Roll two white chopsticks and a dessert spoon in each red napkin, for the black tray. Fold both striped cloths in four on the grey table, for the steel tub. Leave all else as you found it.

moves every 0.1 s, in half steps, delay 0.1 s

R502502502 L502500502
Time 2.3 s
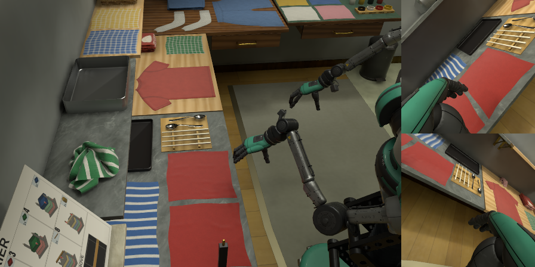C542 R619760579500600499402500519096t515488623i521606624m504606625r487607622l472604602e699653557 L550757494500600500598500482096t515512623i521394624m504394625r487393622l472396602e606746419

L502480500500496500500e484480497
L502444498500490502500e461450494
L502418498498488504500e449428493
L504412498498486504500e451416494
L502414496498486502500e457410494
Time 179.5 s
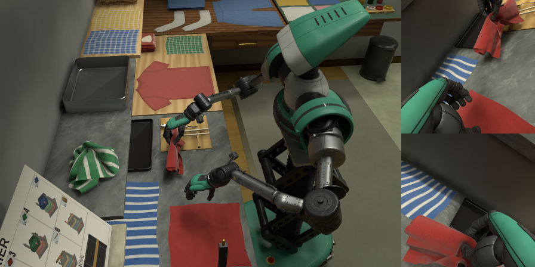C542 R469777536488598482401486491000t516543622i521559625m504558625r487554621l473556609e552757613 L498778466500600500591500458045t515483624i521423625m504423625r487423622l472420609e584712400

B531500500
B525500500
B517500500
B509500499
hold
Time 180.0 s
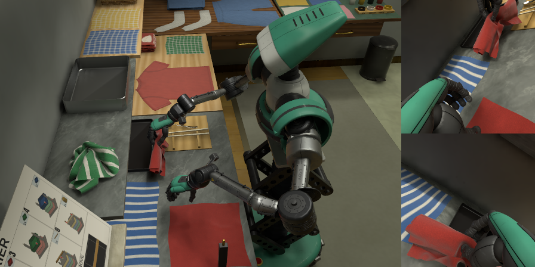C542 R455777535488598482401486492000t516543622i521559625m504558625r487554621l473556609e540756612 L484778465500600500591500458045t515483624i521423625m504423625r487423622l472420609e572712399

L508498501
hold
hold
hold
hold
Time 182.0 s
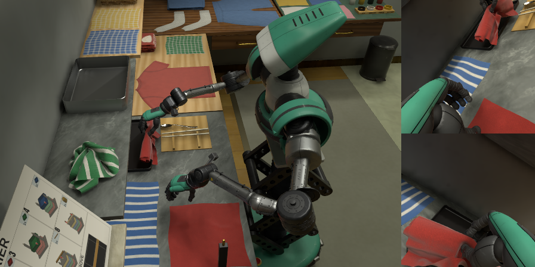C542 R443777552479596481403477491000t516544622i521559625m504558625r487554621l473556609e543753620 L484778465500600500591500458045t515483624i521423625m504423625r487423622l472420609e572711399

R468502547499500508500
R468502549499500508500
R472500545499500508500
R484500528
hold
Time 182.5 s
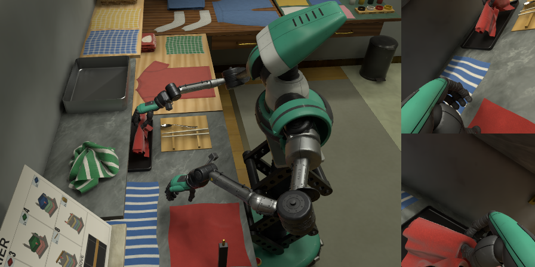C542 R433777564472594480405470491000t516544622i521559625m504558625r487554621l473556609e544750624 L484778465500600500591500458045t515483624i521423625m504423625r487423622l472420609e572711399

R502500500
hold
hold
R504500502
hold
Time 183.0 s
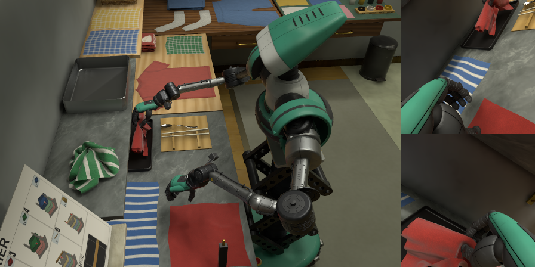C542 R432777565471594480405469492000t516544622i521559625m504558625r487554621l473556609e544750624 L484778465500600500591500458045t515483624i521423625m504423625r487423622l472420609e572711399

hold
hold
hold
hold
hold
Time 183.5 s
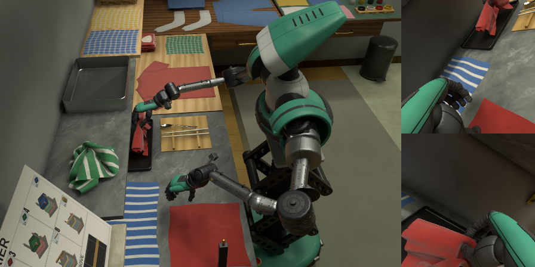C542 R432777565471594480405469492000t516544622i521559625m504558625r487554621l473556609e544750624 L484778465500600500591500458045t515483624i521423625m504423625r487423622l472420609e572711399

hold
hold
hold
hold
hold
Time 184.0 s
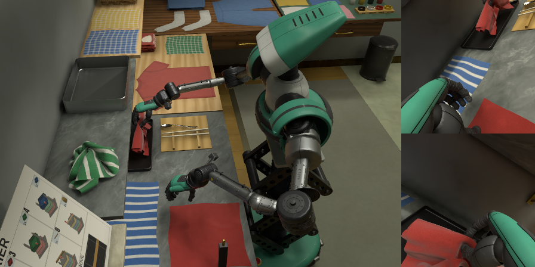C542 R432777565472594480405469492000t516544622i521559625m504558625r487554621l473556609e544750624 L484778465500600500591500458045t515483624i521423625m504423625r487423622l472420609e572711399

hold
hold
hold
hold
hold
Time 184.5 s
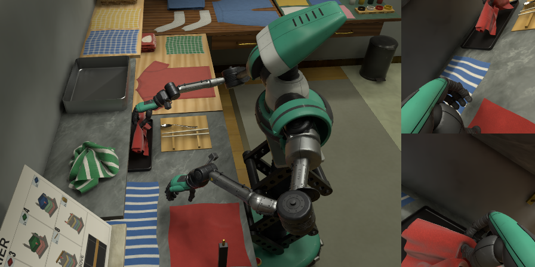C542 R432777565472594480405469492000t516544622i521559625m504558625r487554621l473556609e544750624 L484778465500600500591500458045t515483624i521423625m504423625r487423622l472420609e572711399

hold
hold
hold
R482502498501500506500
R457504496499500510500
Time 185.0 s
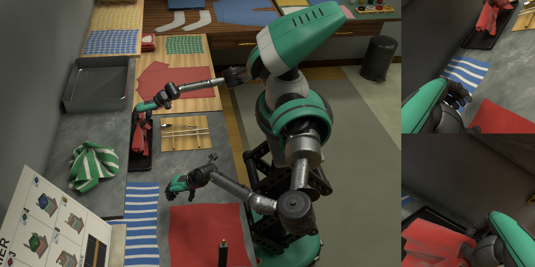C542 R432777565472594480405469492000t516544622i521559625m504558625r487554621l473556609e544750624 L484778465500600500591500458045t515483624i521423625m504423625r487423622l472420609e572711399

R447506493499500510500
R447504493499500510500
R447504493499500512500
R449504495499500512500
R449504495499502512500
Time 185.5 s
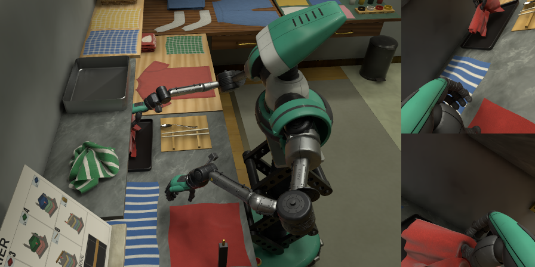C542 R418778563463591479408461491000t516544622i521559625m504558625r487554621l473556609e536751616 L484778465500600500591500458045t515483624i521423625m504423625r487423622l472420609e572711399

R449504495499502510500
R453506494499500508500
R457508496
R461510495
R463508493
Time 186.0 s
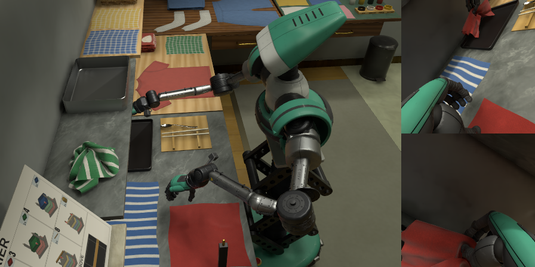C542 R404780562457588478411454492000t516544622i521559625m504558625r487554621l473556609e528748607 L484778465500600500591500458045t515483624i521423625m504423625r487423622l472420609e572711399

R463508493500500502500
R467508495
R484512497498500500500
R500514498500500498500
R510516499500500496500
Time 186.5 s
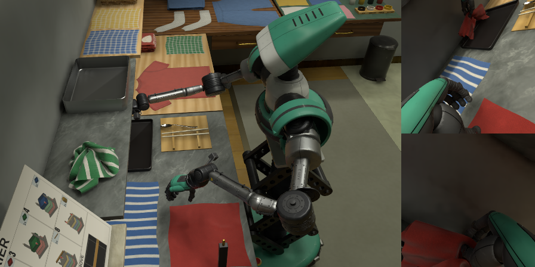C542 R393783561457587478411454491000t516544622i521559625m504558625r487554621l473556609e519741598 L484778465500600500591500458045t515483624i521423625m504423625r487423622l472420609e572711399

R514514497500500496500
R520516496501500494500
R526516498501500492500
R528514499501502492500
R528512499501502492500
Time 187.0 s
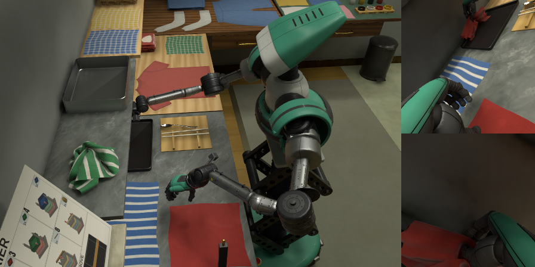C542 R394788561461590479409459491000t516544622i521559625m504558625r487554621l473556609e518741597 L484778465500600500591500458045t515483624i521423625m504423625r487423622l472420609e572711399

R528512499503500492500
R528512501503500492500e491490493
R528512501503502492500
R526512502503502492500
R528514499503500492500
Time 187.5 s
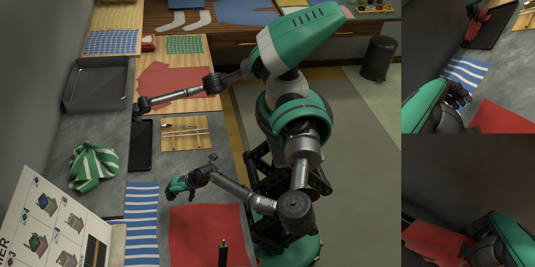C542 R399791561467593482407466492000t516544622i521559625m504558625r487554621l473556609e520743600 L484778465500600500591500458045t515483624i521423625m504423625r487423622l472420609e572712399

R526512500503500492500
R526512500503500490500
R526512500503500492500
hold
R512502499502500498500
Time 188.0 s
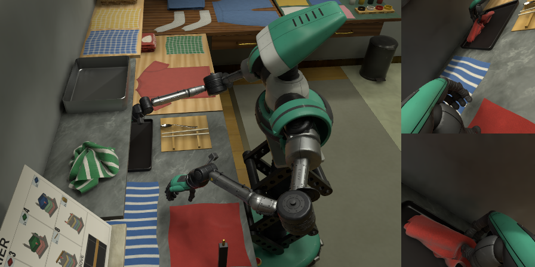C542 R405796562475596485404474491000t516544622i521559625m504558625r487554621l473556609e522744602 L484778465500600500591500458045t515483624i521423625m504423625r487423622l472420609e572712399

hold
R506498499
hold
hold
hold
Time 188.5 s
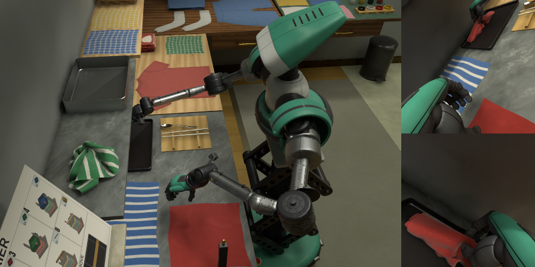C542 R405796562476596486404474491000t516544622i521559625m504558625r487554621l473556609e522744602 L484778465500600500591500458045t515483624i521423625m504423625r487423622l472420609e572712399

hold
R508500499500502500500
R510504499502502498500
R512508499504500496500
R512510499503500494500
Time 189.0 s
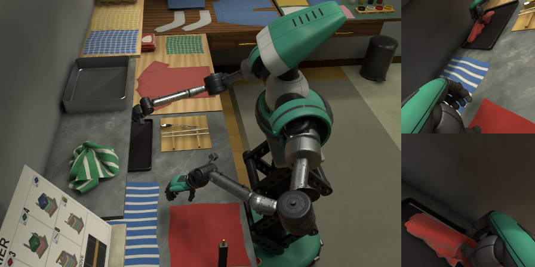C542 R405796562476596486404475491000t516544622i521559625m504558625r487554621l473556609e522744602 L484778465500600500591500458045t515483624i521423625m504423625r487423622l472420609e572712399

R514510499503502494500
R514508499506502495500
R514508499506500495500
R512508499506500495500
R512510501504502496500
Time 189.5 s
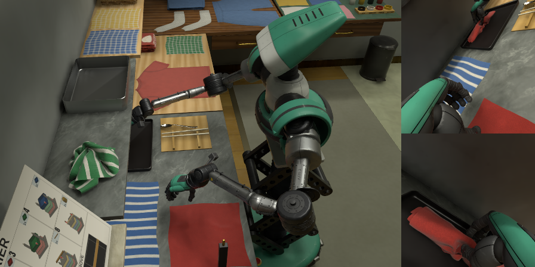C542 R407798562481598491402480491000t516544622i521559625m504558625r487554621l473556609e521744601 L484778465500600500591500458045t515483624i521423625m504423625r487423622l472420609e572712399

R512510501505502493500
R510512499505500493500
R506500501498500500500
hold
R506500501498500502500
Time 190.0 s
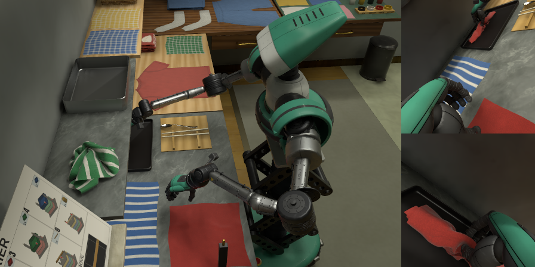C542 R408800562483598493402483491000t516544622i521559625m504558625r487554621l473556609e521744600 L484778465500600500591500458045t515483624i521423625m504423625r487423622l472420609e572712399

hold
hold
hold
hold
R506502501t500504498i499495498m500498499r500501500l499501500
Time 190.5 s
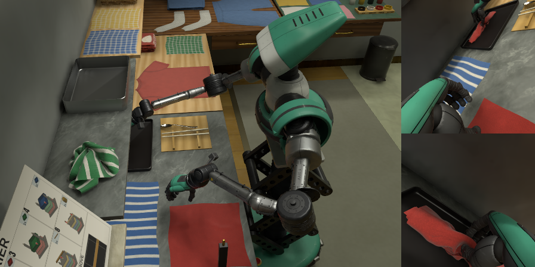C542 R408800562483598493402482491000t516544622i521559625m504558625r487554621l473556609e521744600 L484778465500600500591500458045t515483624i521423625m504423625r487423622l472420609e572712399

Rt499495501i500500499m500502500r500506501l499506500
Rt499490502i500502500m500503500r500507500l500506500
R508502499502502500500t499484503i500508501m500508501r500509500l500509500
Rt500490502i500505501m500505501r500505500l500505500
R506500499t500490501i500507501m500508501r500508500l500508500
